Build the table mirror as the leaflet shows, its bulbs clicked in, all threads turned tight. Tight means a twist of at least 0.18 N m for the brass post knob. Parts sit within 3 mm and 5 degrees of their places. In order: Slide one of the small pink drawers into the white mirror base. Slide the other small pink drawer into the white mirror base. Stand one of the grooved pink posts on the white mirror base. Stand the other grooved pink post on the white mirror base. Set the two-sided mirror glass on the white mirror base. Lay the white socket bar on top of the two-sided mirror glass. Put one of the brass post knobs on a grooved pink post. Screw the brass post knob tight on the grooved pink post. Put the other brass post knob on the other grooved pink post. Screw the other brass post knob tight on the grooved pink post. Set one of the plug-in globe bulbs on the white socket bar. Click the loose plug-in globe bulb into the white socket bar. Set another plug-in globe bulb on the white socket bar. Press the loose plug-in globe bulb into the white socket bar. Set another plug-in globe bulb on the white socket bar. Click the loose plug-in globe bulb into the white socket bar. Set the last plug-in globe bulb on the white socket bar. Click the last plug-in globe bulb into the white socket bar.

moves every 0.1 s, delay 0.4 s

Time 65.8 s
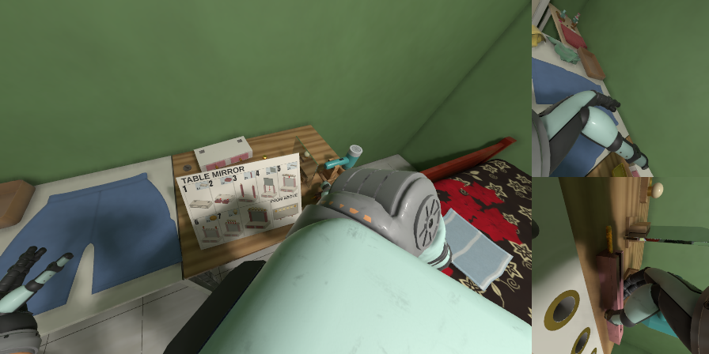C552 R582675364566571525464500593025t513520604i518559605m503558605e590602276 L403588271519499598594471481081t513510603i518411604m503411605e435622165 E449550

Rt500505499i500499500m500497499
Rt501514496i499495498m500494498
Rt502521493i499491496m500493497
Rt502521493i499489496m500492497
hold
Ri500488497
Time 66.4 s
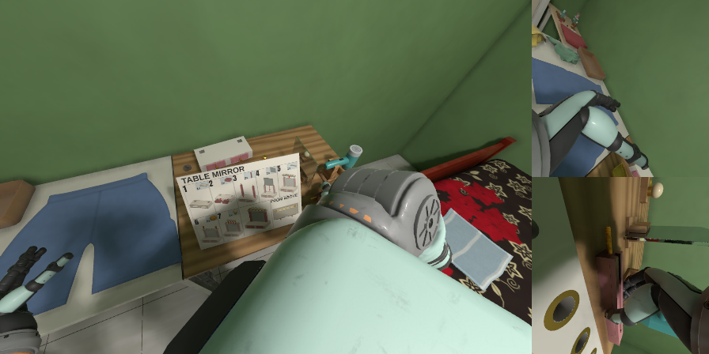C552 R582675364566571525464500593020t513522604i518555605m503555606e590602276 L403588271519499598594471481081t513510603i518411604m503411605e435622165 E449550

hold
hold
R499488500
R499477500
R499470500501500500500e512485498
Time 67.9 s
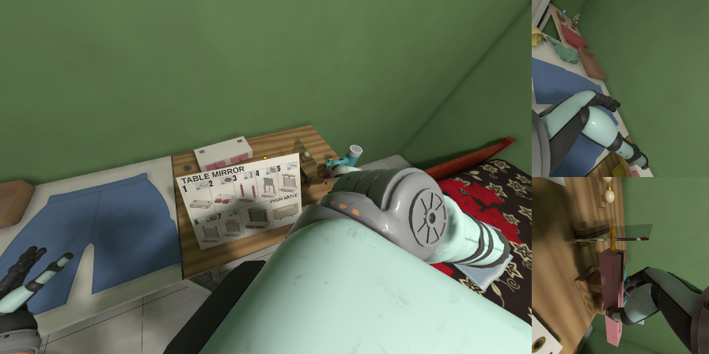C553 R581641365558578522467498594018t513524604i518555605m503555605e603583275 L403588271519499598594471481081t513510603i518411604m503411605e435622165 E449550

R495458506499502507500e498504501
R491460510499502508500e496509509
R487463514499502510500e494511518
R484467518498503511500e496503527
R480472522498503512500
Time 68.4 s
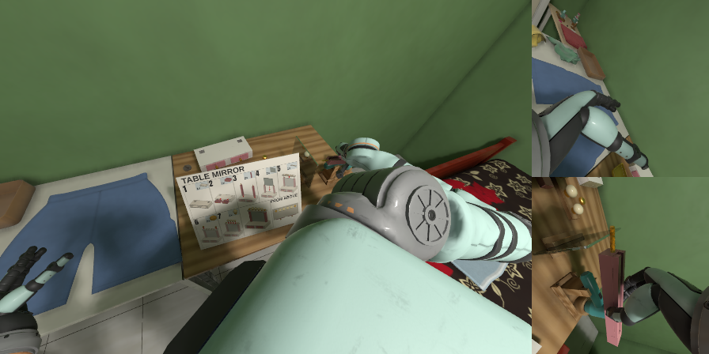C552 R579618368549585520470495595018t513523604i518555605m503555605e605578275 L403588271519499598594471481081t513510603i518411604m503411605e435622165 E449550

R477478526498503513500
R475484528498503513500
R474490529498503513500
R474494529499503513500
R473496529499503513500
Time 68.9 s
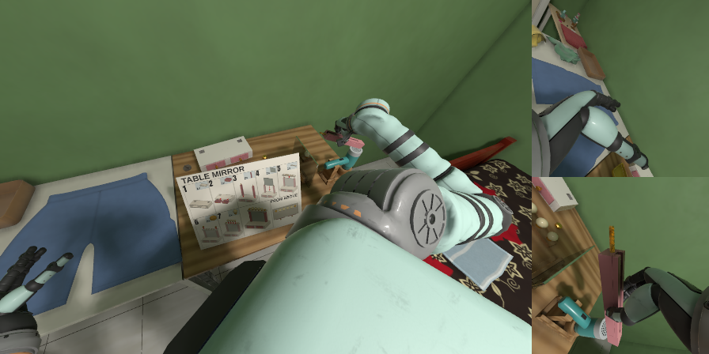C553 R569603379529595514476493597018t513523604i518555605m503555605e603578291 L403588271519499598594471481081t513510603i518411604m503411605e435622165 E449550

R473497530499503513500
R473498530499503513500
R474499529499503513500
R474500529498503513500
R474502529498503514500
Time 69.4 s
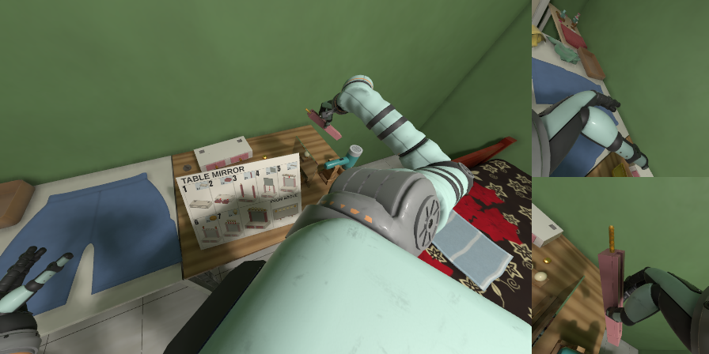C553 R555600396505599510484491598018t513523604i518555605m503555605e596577309 L403588271519499598594471481081t513510603i518411604m503411605e435622164 E449550

R474505529499503515500e475512522
R475509528499503515500
R476516526498503516500
R479522523498504517500
R485530516499504516500t500519494i499488496m501492497
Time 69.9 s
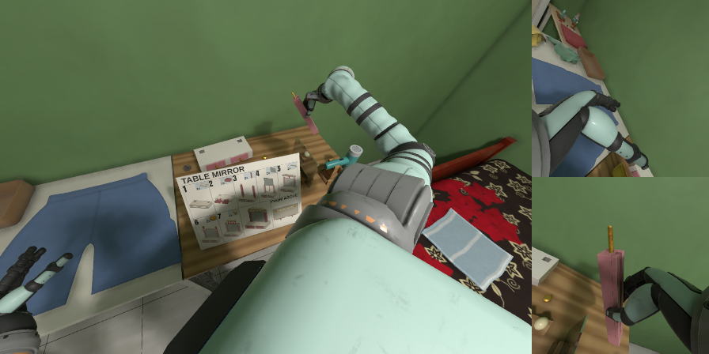C553 R540601413479598506493492599018t513523604i518555605m503555605e585579324 L403588271519499598594471481081t513510603i518411604m503411605e435622164 E449550

R491536509499504515500
R495536505499503513500
R497532503499503511500
R498521501499502507500
R499510499500501503500
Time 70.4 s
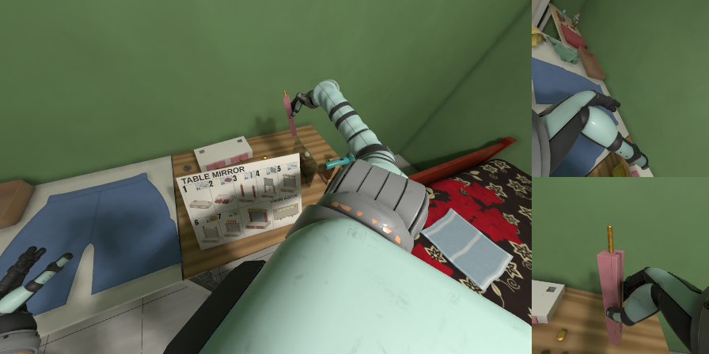C553 R530615424451587505501495600018t512523604i517554605m503555605e572589329 L403588271519499598594471481081t513510603i518411604m503411605e435622164 E449550

R499503499
hold
R500498498500500500500
hold
B500500501
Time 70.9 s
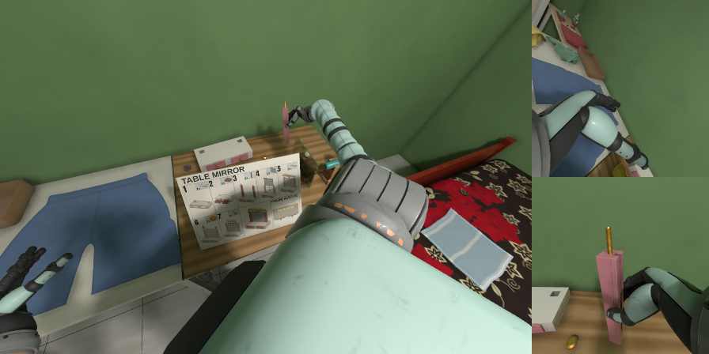C553 R528626426441581505505497600018t511523604i517554605m503555605e567595328 L403588271519499598594471481081t513510603i518411604m503411605e435622164 E449550

B499499508
B498499520
B498498534
Rt503519494 B497496547
B496495557
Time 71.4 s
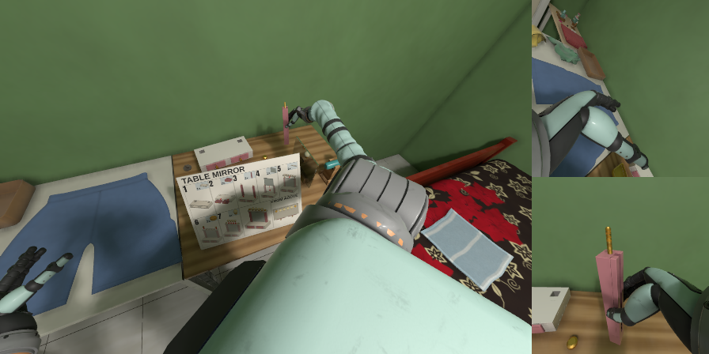C553 R528626426441581505505497600018t511523604i517554605m503555605e568595328 L403588271519499598594471481081t513510603i518411604m503411605e435622164 E449550

B495495565
B495495570
B495495571
B495495569
B495495566
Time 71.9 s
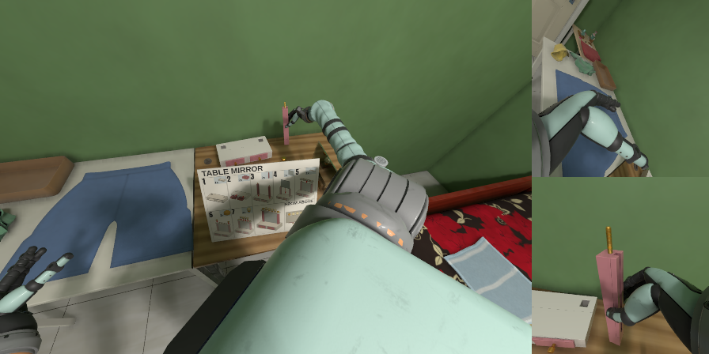C553 R528626426441581505505497600018t512523604i517554605m503555605e570595326 L403588271519499598594471481081t513510603i518411604m503411605e433622166 E449550

B495496559
R501498499 B496496548
B497497535
B499498522
hold
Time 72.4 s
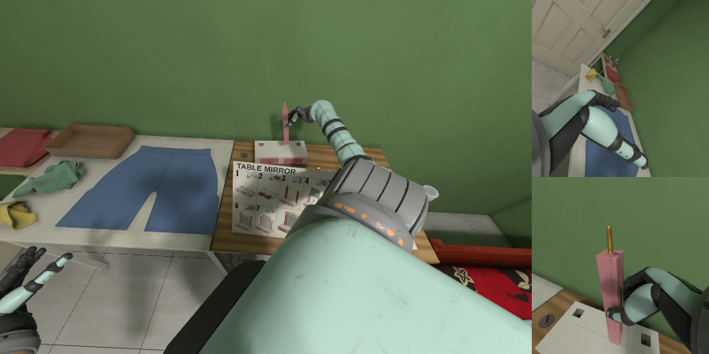C553 R528626425441581505505497600018t512523604i517554605m503555605e567595328 L403588271519499598594471481081t513510603i518411604m503411605e435622164 E449550

hold
hold
hold
hold
hold
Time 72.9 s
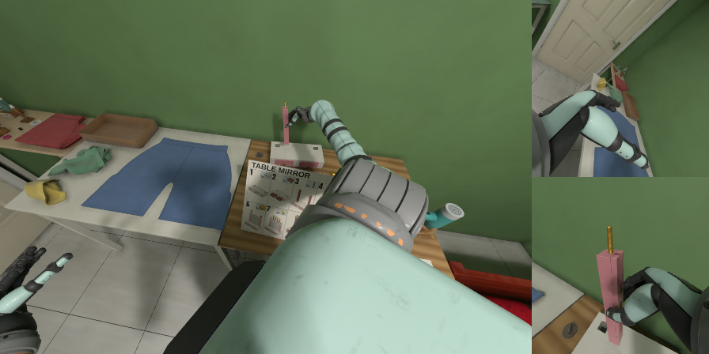C553 R528626425442581505505497600018t512523604i517554605m503555605e568595328 L403588271519499598594471481081t513510603i518411604m503411605e435622164 E449550

Re512486503
Re521473505
Re520468507
Re516467508
Re511467509
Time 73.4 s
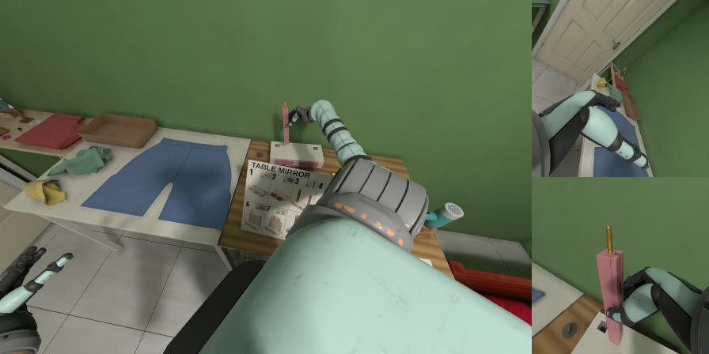C553 R528626426441581505505497600018t512523604i517554605m503555605e570592328 L403588271519499598594471481081t513510603i518411604m503411605e435622164 E449550

Re507468509
Re503475508
hold
hold
hold
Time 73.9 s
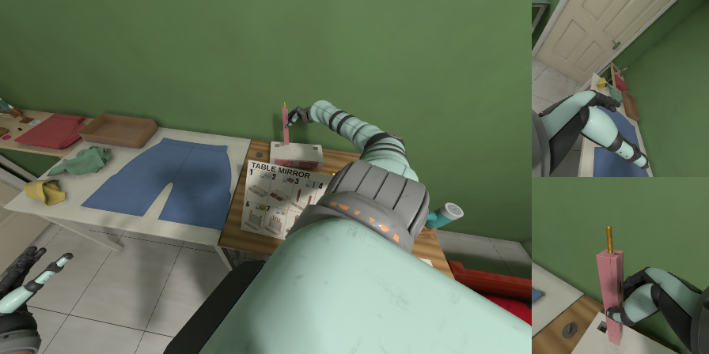C553 R528626426441581506505497600018t512523604i517554605m503555605e577575333 L403588271519499598594471481081t513510603i518411604m503411605e435622164 E449550

R495492504500501504500
R490489509499502507500
R488497513499502509500
R488507515500503510500
R491514509500502507500
